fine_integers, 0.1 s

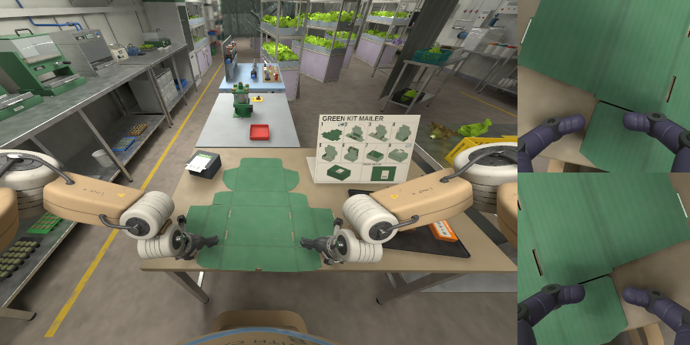R 330 -190 9, 32 7 -95, -39 -90 -20, 36, tips 0 -26 130, 0 26 131. L 338 188 8, 31 -9 -95, 35 -92 20, 36, tips 0 27 130, 0 -26 131. Base. Head 0 44. Camera 102 0 595, 72 0 -70, 0 -100 0
33003,-18987,867,-28964,6353,-4461,3573,0,-2619,12995,0,2614,13113,33809,18808,830,29078,5689,4431,3585,0,2664,13026,0,-2581,13058,0,0,0,8,7691

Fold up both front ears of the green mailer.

32879,-19013,371,-28954,6352,-4483,3540,0,-2613,12996,0,2666,13083,33786,18791,360,29057,5691,4441,3554,0,2658,13027,0,-2553,13048,19,-7,0,-20,7677
